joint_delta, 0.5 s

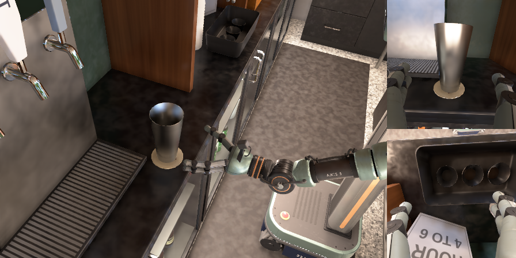R joints 57 0 58 0 -115 -90, 657 -237 182, 0 0 -100, 0 100 0, 126, tips 0 -75 146, 12 74 147, -12 74 147. L joints -27 53 80 40 34 105, 497 561 89, 100 0 0, 0 -100 0, 126, tips 0 76 145, 12 -74 147, -12 -74 146. Torso joints 890. Camera 308 1144 783, 24 -66 -71, -92 -39 5

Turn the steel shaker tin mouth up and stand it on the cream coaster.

L498502500502502500500t500499500i500499500m500500500
